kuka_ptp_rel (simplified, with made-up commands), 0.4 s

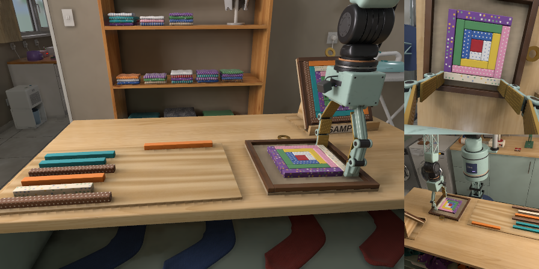R joints 6 47 116 0 17 86, 714 -78 22, 0 0 -100, 100 -4 0, 148. Torso joints 222. Base. Camera 105 340 371, 91 -7 -40, -8 -100 0

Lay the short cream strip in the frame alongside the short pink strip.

PTP_REL {A1 0.02, A2 -0.05, A3 0.05, A4 0.07, A5 -0.04, A6 -0.09}
GRIP(163.4)
